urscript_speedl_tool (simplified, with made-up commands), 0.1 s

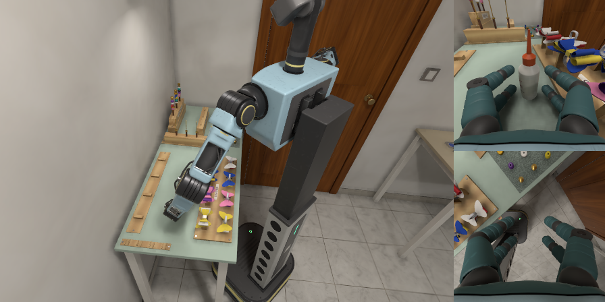R 223 743 1143, -13 99 10, 67 1 74, 45, tips 19 -31 131, 19 31 131, -19 30 131, -19 -30 131. L -108 925 830, 24 21 95, 97 1 -25, 45, tips 19 31 131, 19 -31 131, -19 -30 131, -19 30 131. Base. Camera 963, 4 65 76, 100 -7 0

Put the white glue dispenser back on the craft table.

right: speedl(in_tool([0.000, 0.000, 0.000, 0.00, 0.00, 0.00]), a=5)
right: rq_move(152)
right: set_thumb([0.000, 0.000, 0.000])
right: set_index([0.000, 0.000, 0.000])
right: set_middle([0.000, 0.000, 0.000])
right: set_ring([0.000, 0.000, 0.000])
left: speedl(in_tool([0.005, 0.004, -0.006, 0.00, 0.00, 0.00]), a=5)
left: rq_move(149)
left: set_thumb([0.000, 0.000, 0.000])
left: set_index([0.000, 0.000, 0.000])
left: set_middle([0.000, 0.000, 0.000])
left: set_ring([0.000, 0.000, 0.000])
set_base([0.000, 0.000, 0.00])
